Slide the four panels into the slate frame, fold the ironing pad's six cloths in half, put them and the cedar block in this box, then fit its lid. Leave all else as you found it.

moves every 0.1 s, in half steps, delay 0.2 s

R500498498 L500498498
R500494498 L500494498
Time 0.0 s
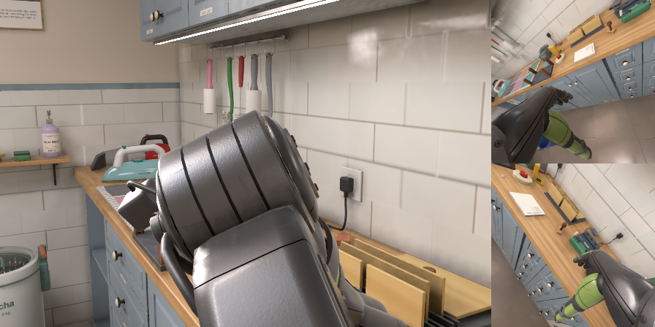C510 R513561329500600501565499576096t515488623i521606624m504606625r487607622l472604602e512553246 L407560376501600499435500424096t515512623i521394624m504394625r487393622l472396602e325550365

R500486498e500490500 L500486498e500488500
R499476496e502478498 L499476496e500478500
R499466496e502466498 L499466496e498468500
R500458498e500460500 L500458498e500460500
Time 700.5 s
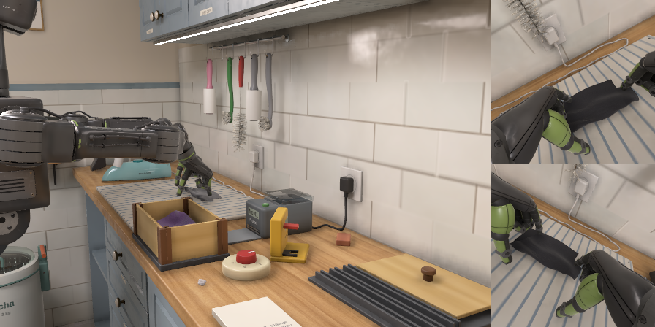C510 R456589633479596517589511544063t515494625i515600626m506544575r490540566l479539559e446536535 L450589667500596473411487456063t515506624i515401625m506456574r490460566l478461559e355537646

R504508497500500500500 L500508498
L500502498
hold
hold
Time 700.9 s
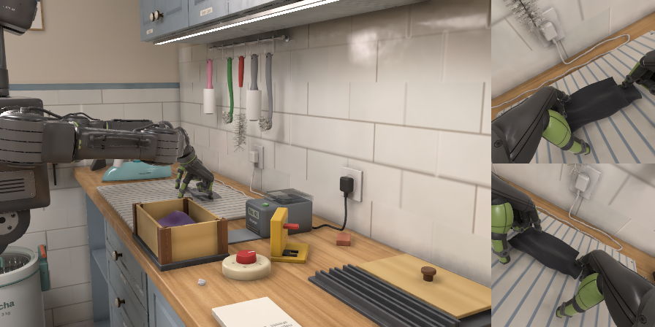C510 R457591633479596517589512544062t515494625i515599626m506544575r490540566l479539559e445537535 L450591667500596473411487456063t515506624i515401625m506456574r490460566l478461559e356538645

Ri500500499
L499498496
L499500496
hold
R497500496 L497500496
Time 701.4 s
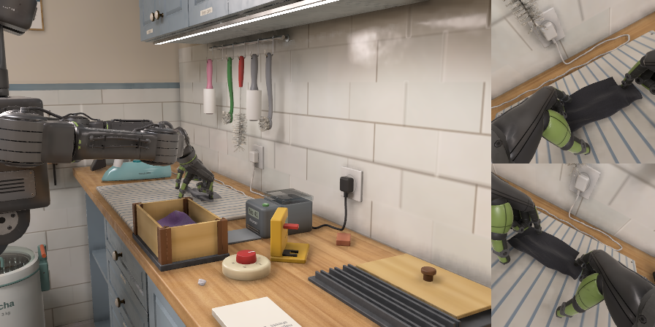C510 R457591633479596517589511544062t515494625i515599625m506544575r490540566l479539559e445538535 L450591667500596473411487456062t515506624i515401625m506456574r490460566l478461559e356538645

L493500495
R495498497i500499501 L489500494
R491498495 L485500494
R489500496 L481500493
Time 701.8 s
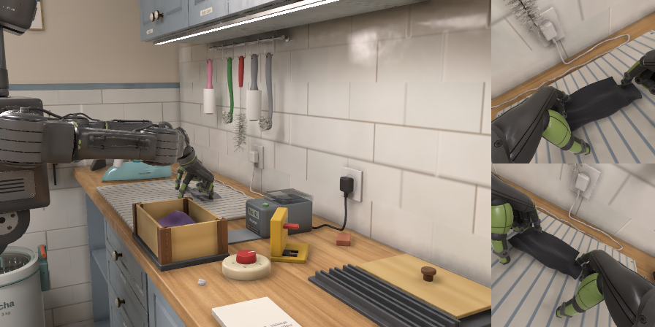C510 R457592633479596517589511544063t515494625i515600625m506544575r490540566l479539559e445538535 L449592667500596473411487456063t515506624i515399625m506456574r490460566l478461559e354538646

R489500494 L476500492i500503500
R487498494i500497501 L476500492i500503501
R487498494i500496501 L478500491i500503501
R489500496 L478500491
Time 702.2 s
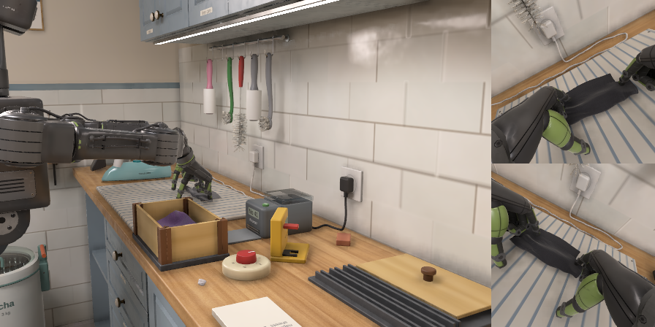C510 R455592632479596517589511544063t515494625i515601625m506544575r490540566l479539559e446538535 L445592666500596473411488456063t515506624i515399625m506456574r490460566l478461559e349538647

R489500496i500496501 L478500489i499504501
R487498494 L476500490i499505501
R487498494 L476500492
R489500494 L476500492i500505501
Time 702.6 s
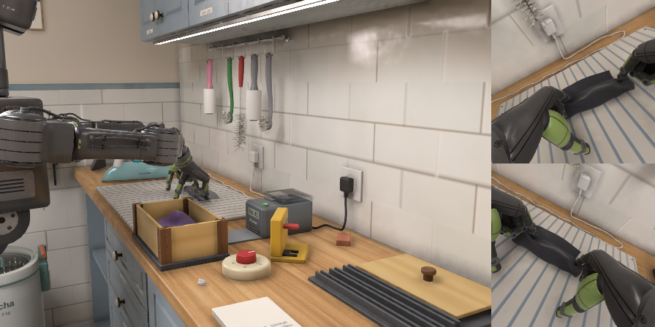C510 R453592632479596517589511544063t515494625i515600625m506544575r490540566l479539559e446538535 L441592664500596473411488456063t515506624i515399625m506456574r490460566l478461559e344538648

R489500496 L478500491
R489500496 L478500491
R491498495 L483500493
R493498495 L487500494
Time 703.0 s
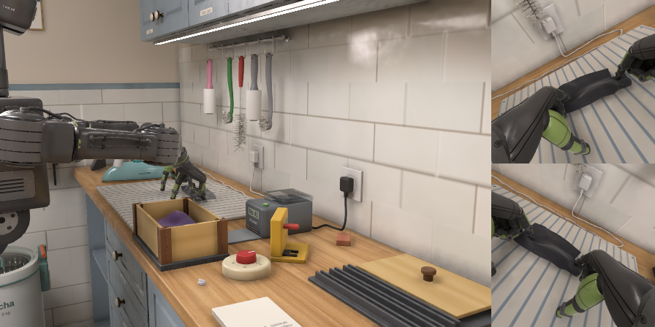C510 R451592632479596517589511544062t515494625i515599626m506544575r490540566l479539559e446538535 L436592663500596473411488456062t515506624i515401625m506456574r490460566l478461559e339538649

L491500495
hold
hold
Ri500498500 Li499503500
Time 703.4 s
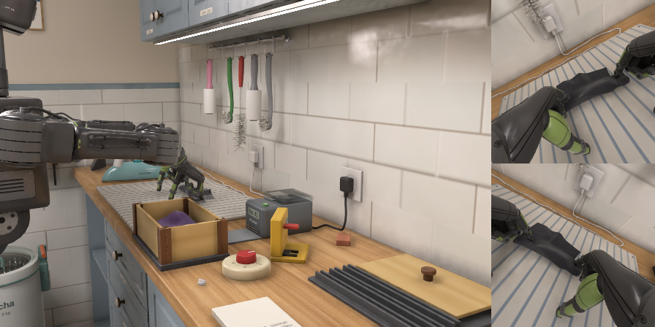C510 R450592631479596517589511544062t515494625i515599626m506544575r490540566l479539559e446538534 L434592663500596473411488456062t515506624i516401625m506456574r490460566l478461559e337538649

hold
R499494496500498500500
R499490496498496500500 Li499502501
R503484495500492502500
R505478493500488502500i500501500
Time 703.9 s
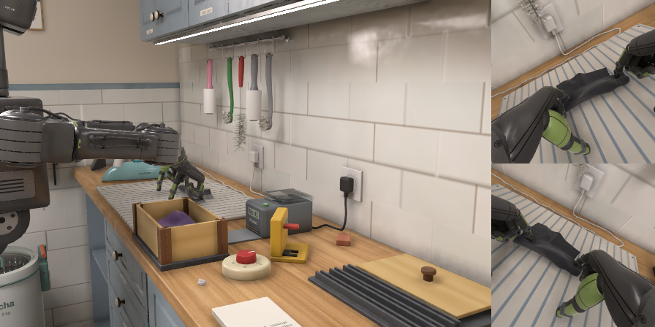C510 R450591631479596516588512546061t515494625i515597626m506544575r490540566l479539559e446537534 L434592663500596473411488456062t515506624i515401625m506456574r490460566l478461559e337538649

R507478495500486500500i500502500
R510482496500484500500 Li499501500
R512490498500482500500
R514496500500482500500
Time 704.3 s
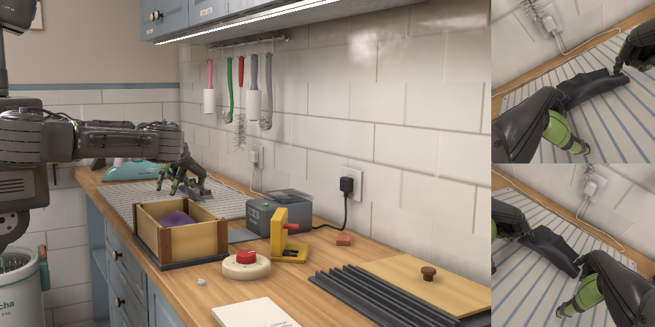C510 R452587631477596513582512556062t515494625i515599626m506544575r490540566l479539559e448536533 L434592663500596473411488456062t515506624i515402626m506456574r490460566l478461559e337538649

R512498502502482500500
R512498502502482500500
R514498500500482500500 Li499500500
R514498500500484500500
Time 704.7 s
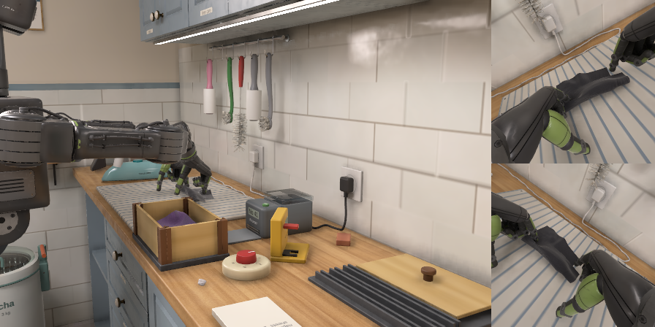C510 R454587631475596511575512566062t515494625i515599626m506544575r490540566l479539559e449536532 L434592663500596473411488456062t515506624i515402626m506456574r490460566l478461559e337538649

R512498500500484500500
R512498502500482500500
R512498502502482500500
R512498500502482500500 Li499500500
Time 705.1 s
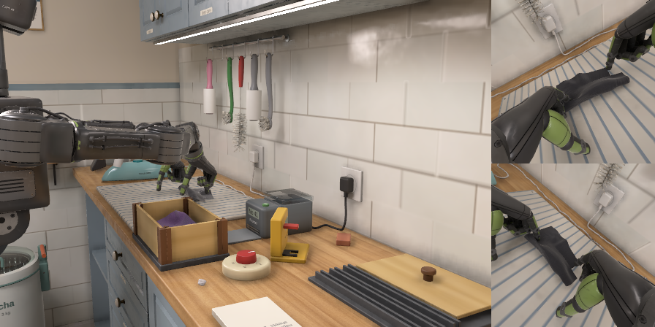C510 R458587632474596507564512576062t515494625i515599626m506544575r490540566l479539559e448536533 L434592663500596473411488456062t515506624i515401626m506456574r490460566l478461559e337538649

R512498500500482502500
R510500500500484502500
R508510501500490500500e484498517 Li499499499
R504520499e488502512
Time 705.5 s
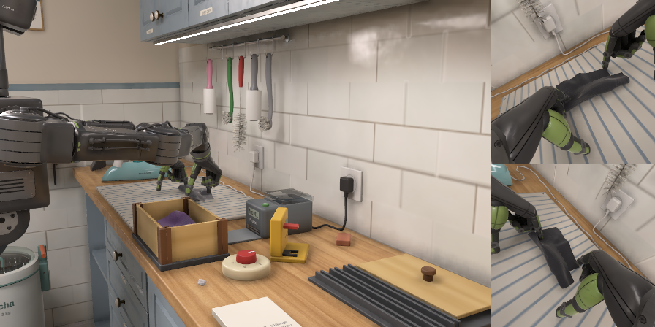C510 R461588633473596503554512583062t515494625i515599626m506544575r490540566l479539559e446537535 L434592663500596473411488456062t515506624i515402626m506456574r490460566l478461559e337538649

R502518500e489504508
R500514498
Li500499500
R499500496
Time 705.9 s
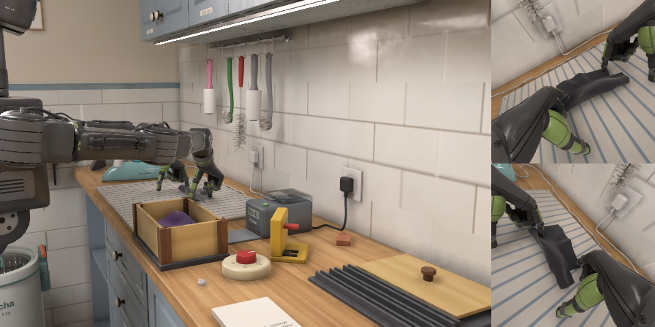C510 R461591633473596503553512584062t515494625i515599626m506544575r490540566l479539559e444537536 L434592663500596473411488456062t515506624i515401625m506456574r490460566l478461559e337538649

R499500496500498500500
hold
hold
Ri500501499 Li499500500
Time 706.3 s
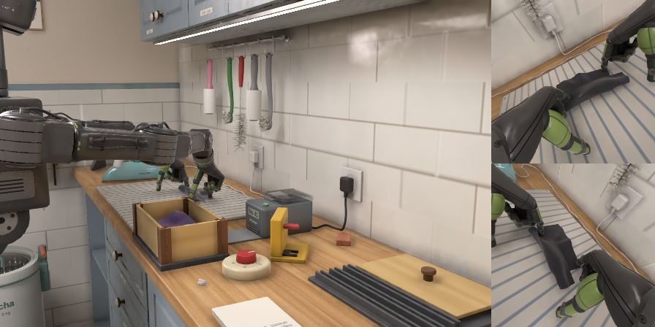C510 R461592633473596503553512584062t515494625i515599626m506544575r490540566l479539559e444538536 L434592663500596473411487456063t515506624i515401625m506456574r490460566l478461559e337538649

R497502496
hold
Ri500501500
hold
R499502496
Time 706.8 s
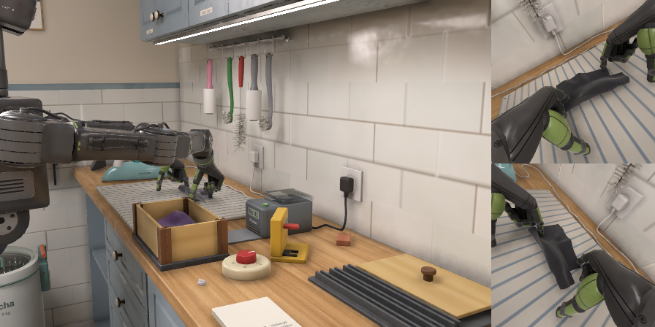C510 R461592633473596504553511584062t515494625i515598625m506544575r490540566l479539559e444538536 L434592663500596473411488456062t515506624i515401625m506456574r490460566l478461559e337538649

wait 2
Ri499502500
L495500497
L489500494
Ri500503499 L482500491
L478500489
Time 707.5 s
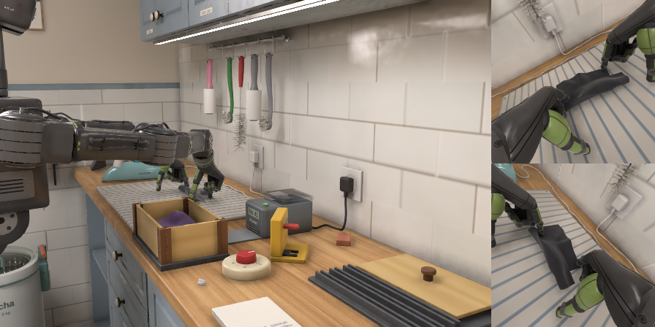C510 R461592634473596504553511584062t515494625i515598626m506544575r490540566l479539559e444538536 L433592662500596473411487456063t515506624i515399625m506456574r490460566l478461559e336538649

R497504494 L474500490
Ri500505498 L474500490i499504501
R497502494i500505498 L474500490i500505501
Ri500505498 L474500490
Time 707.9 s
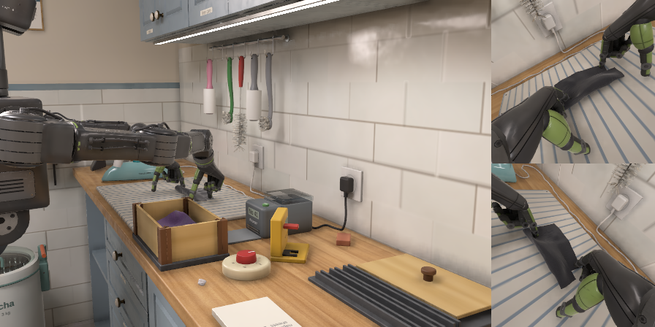C510 R461592634473596504553511584061t515494625i515597626m506544575r490540566l479539559e445538536 L429592661500596473411488456064t515506624i515398625m506456574r490460566l478461559e331538650

Ri500506497 L474500490i500505501
Ri500506497 L476500488
Ri500507496 L480500489i500505501
Ri500509495 L487500492
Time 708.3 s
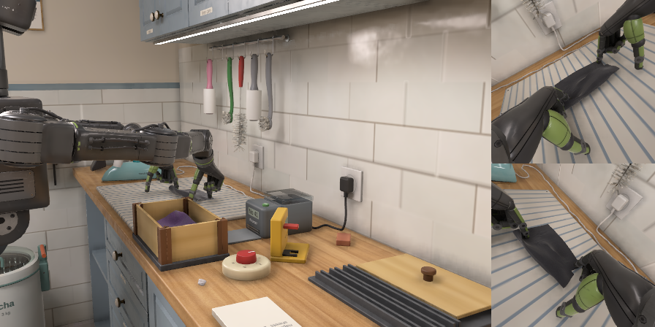C510 R461592633473596504553511584062t515494625i515598626m506544575r490540566l479539559e445538536 L423592659500596473411488456063t515506624i515400625m506456574r490460566l478461559e325537650

R499502496i500509495 L491500495i500505502
hold
R499500496i500502500
Ri500499502
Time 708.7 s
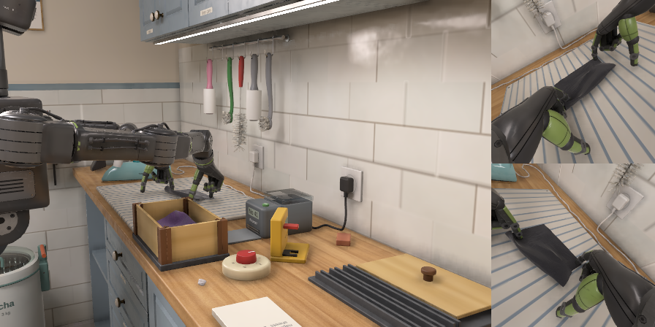C510 R461592633473596503553512584066t515494625i515606622m506544575r490540566l479539559e444538536 L421592659500596473411488456063t515506624i515400626m506456574r490460566l478461559e323537650

R497500496i500497502
R497502496i500496502
R499502494i500496502 L499502496i499503500
R500502490i500495502 L503500491
